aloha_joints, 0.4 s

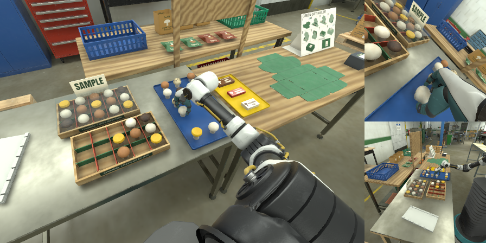R joints 15 46 90 46 -66 -1, 505 -487 895, 1 0 -100, 100 2 1, 30, tips 15 15 124, 15 76 125, 6 43 74, -10 40 66, -21 39 59. Torso joints 369. Base. Head -43 46. Camera 62 -61 1471, 49 -47 -73, -68 -73 1
[0.257, 0.795, 1.574, 0.802, -1.152, -0.020, 0.31, 0.015, 0.015, 0.124, 0.015, 0.076, 0.125, 0.006, 0.043, 0.074, -0.010, 0.040, 0.066, -0.021, 0.039, 0.059, 0.369, 0.000, 0.000, 0.000, -0.751, 0.800]

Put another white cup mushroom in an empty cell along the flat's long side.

[0.260, 0.805, 1.585, 0.808, -1.162, -0.012, 0.25, 0.015, 0.020, 0.124, 0.015, 0.071, 0.125, 0.006, 0.043, 0.073, -0.010, 0.041, 0.065, -0.022, 0.039, 0.059, 0.369, 0.000, 0.000, 0.000, -0.748, 0.800]
